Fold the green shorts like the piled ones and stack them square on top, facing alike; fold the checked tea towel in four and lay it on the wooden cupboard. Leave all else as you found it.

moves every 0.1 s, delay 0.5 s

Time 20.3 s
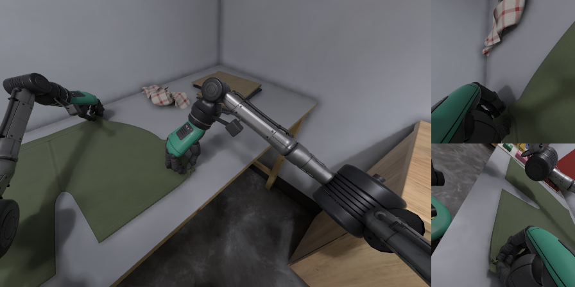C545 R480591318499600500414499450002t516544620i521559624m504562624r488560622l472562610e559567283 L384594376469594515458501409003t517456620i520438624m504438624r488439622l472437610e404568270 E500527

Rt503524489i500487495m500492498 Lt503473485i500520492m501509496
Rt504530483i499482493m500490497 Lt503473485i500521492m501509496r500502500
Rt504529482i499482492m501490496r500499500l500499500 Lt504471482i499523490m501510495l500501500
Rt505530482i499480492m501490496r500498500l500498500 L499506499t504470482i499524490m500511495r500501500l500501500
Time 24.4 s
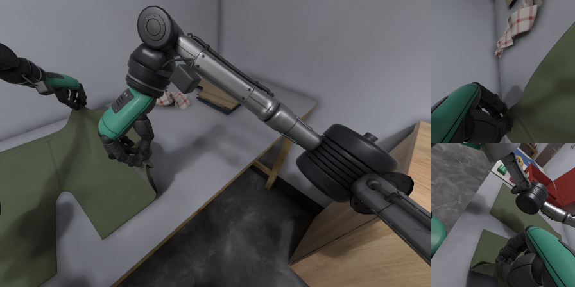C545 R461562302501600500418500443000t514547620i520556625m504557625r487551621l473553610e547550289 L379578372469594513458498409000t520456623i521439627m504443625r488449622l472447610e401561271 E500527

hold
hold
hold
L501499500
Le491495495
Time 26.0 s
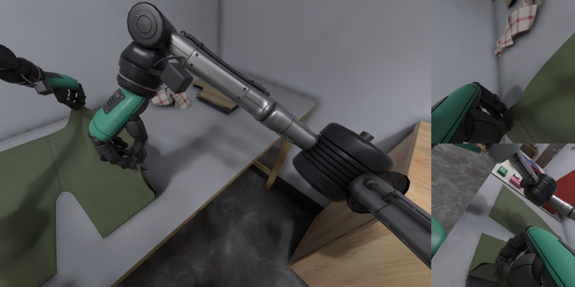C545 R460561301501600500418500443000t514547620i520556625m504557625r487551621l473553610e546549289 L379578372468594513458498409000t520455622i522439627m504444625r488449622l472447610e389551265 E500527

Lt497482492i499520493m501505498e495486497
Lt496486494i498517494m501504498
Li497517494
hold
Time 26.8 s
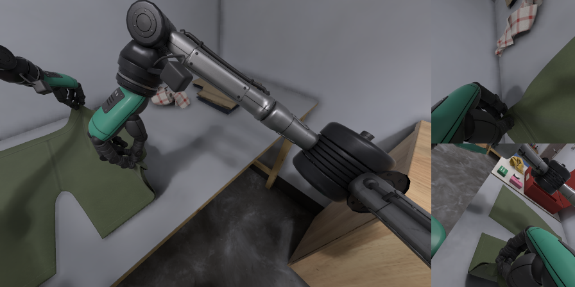C545 R460561300501600500418501442000t514547620i520556625m504557625r487551621l473553610e546549289 L379577372469594513458498409000t522455623i521439627m504447624r488450622l473448610e385539262 E500527

B489512500
B482519500
B476526499
B470531499
B466535499
B464538499
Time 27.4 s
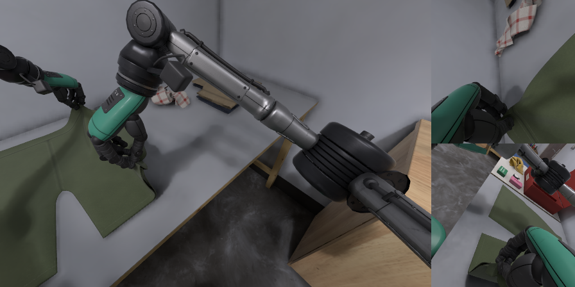C545 R460561300500600499418500443000t514547620i520556625m504557625r487551621l473553610e545549288 L379577372468594513458498409000t522455623i521439627m504447624r488450622l473448610e384539261 E500527

B463539499
B463539499
B464538499
B467535499
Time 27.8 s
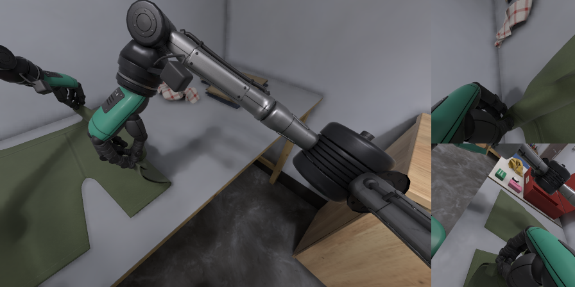C545 R460561300501600500418500443000t514547620i520556625m504557625r487551621l473553610e546549289 L379577372469594513458498409000t522455623i521439627m504447624r488450622l473448610e385539262 E500527

B471530500
B477524500
B483518499
B490511499
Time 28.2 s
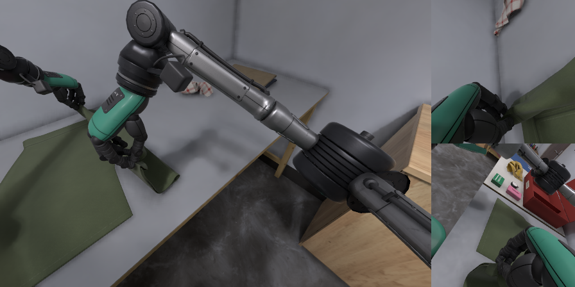C545 R460561300501600500418501442000t514547620i520556625m504557625r487551621l473553610e546549289 L379577372469594513458499409000t522455623i521439627m504447624r488450622l473448610e385539262 E500527

hold
hold
hold
hold
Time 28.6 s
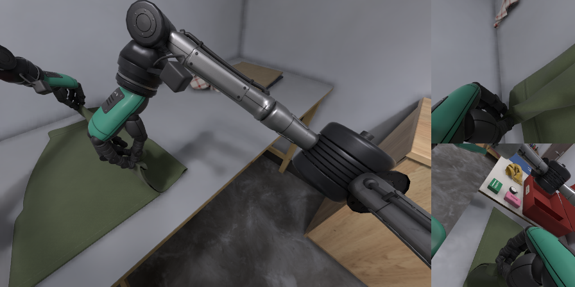C545 R460561301501600500418501442000t514547620i520556625m504557625r487551621l473553610e547549289 L379577372469594513458499409000t522455623i521439627m504447624r488450622l473448610e385540262 E500527

hold
hold
hold
hold
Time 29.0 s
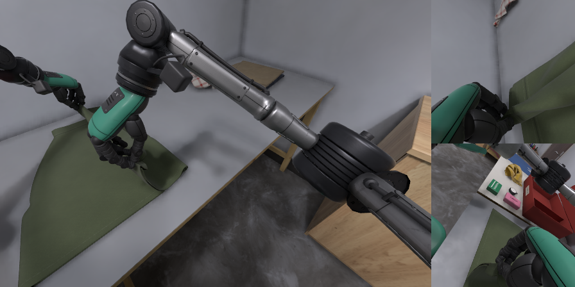C545 R460561300501600500418500443000t514547620i520556625m504557625r487551621l473553610e546549289 L379577372469594513458498409000t522455623i521439627m504447624r488450622l473448610e384539262 E500527

hold
hold
hold
hold
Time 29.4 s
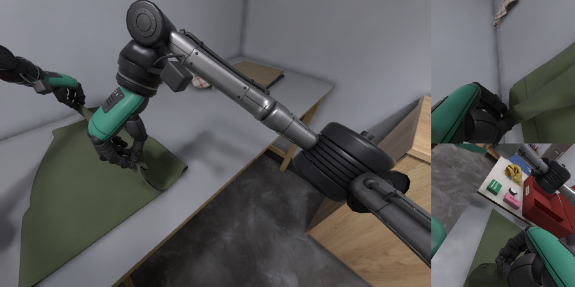C545 R460561300501600500418500442000t514547620i520556625m504557625r487551621l473553610e546549289 L379577372469594513458498409000t522455623i521439627m504447624r488450622l473448610e385539262 E500527

R496500496500499500500
R491500491e497495501 L499499499
R486501487500498500500e496490502 L498500499
R483503485500497500500e495487502 L498500499
R480505482500496501500e493485501 L498501499
R479506481500497501500e493484501 L497502498501499500500
R479507480500497501500e491485500 L497503498
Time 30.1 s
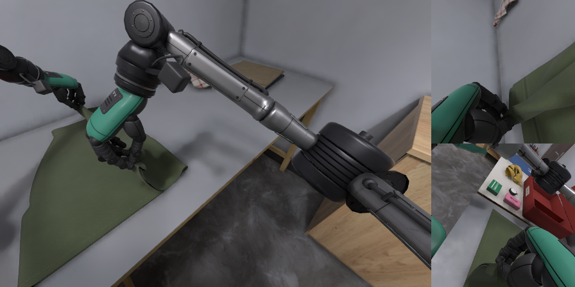C545 R458561299501600500419500442000t514547620i520556625m504557625r487551621l473553610e545548289 L379577372469594513458498409000t522455623i521439627m504447624r488450622l473448610e385539262 E500527

R479509481500496500500e488488499 L497504498
R479509481501496500500e487488498 L496503498
R480510482501496501500e487489498 L496505497
R481510482500496501500e487490497 L496504497
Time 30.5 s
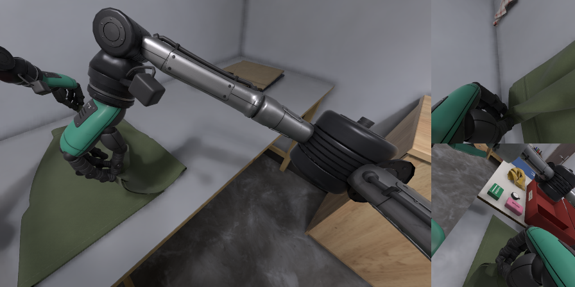C545 R450563292501600500422500438000t514547620i520556625m504557625r487551621l473553610e542542290 L378578372469594513458499409000t522455623i521439627m504447624r488450622l473448610e384540261 E500527

R482511482500496501500e486491497 L496504497501500500500
R481511483500497501500e486491496 L496505497501501500500
R482513484499498501500e486493496 L496506497500503500500
R483515484499498501500e486494495 L495507497500504500500
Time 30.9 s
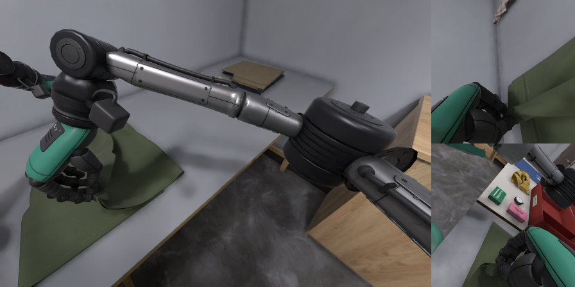C545 R442567284501600500425501433000t514547620i520556625m504557625r487551621l473553610e537537289 L376580371469594514458499409000t522455623i521439627m504447624r488450622l473448610e384540260 E500527

R483518484499498501500e486497495 L495509496500505500500
R483518485500498502500e486502495 L494509495500505500500
R484520486500498502500e486508494 L494510495500504500500
R486520486499498501500e487510493 L494509496500504500500
